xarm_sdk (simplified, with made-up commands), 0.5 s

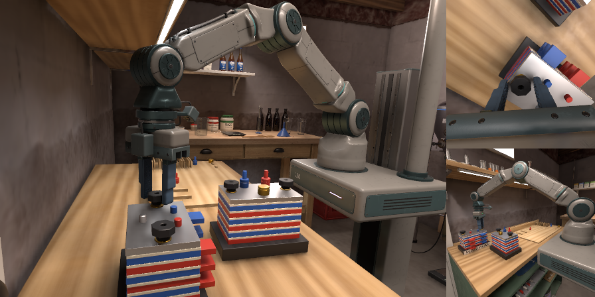R 654 251 1006, 0 0 -100, -68 73 0, 42. Base. Camera 680 756 1180, -28 -95 -17, -96 27 4
arm.set_servo_cartesian([654.0, 251.2, 1006.2, -179.9, 0.2, -136.8])
arm.set_gripper_position(322)
base.move(0.0, 0.0, 0.0)

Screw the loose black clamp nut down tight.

arm.set_servo_cartesian([653.3, 250.7, 1007.0, -179.8, 0.2, -104.8])
arm.set_gripper_position(337)
